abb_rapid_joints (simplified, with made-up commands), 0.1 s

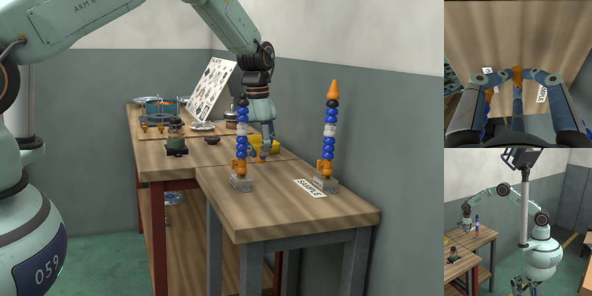R joints -50 50 72 -14 51 68, 400 473 867, 9 -2 -100, 98 -18 9, 17, tips 0 -17 145, 14 8 146, -15 7 146. Torso joints 268. Base. Camera 383 -503 1162, -9 96 -28, 100 9 1
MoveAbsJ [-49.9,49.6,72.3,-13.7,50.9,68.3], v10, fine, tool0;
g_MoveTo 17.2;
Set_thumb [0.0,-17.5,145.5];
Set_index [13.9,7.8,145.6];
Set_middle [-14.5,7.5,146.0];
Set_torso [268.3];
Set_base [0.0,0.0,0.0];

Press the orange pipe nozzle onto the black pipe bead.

MoveAbsJ [-50.2,47.6,67.1,-12.6,58.2,66.6], v300, fine, tool0;
g_MoveTo 2.4;
Set_thumb [0.0,-8.6,141.2];
Set_index [2.3,1.3,138.6];
Set_middle [-1.7,1.4,139.1];
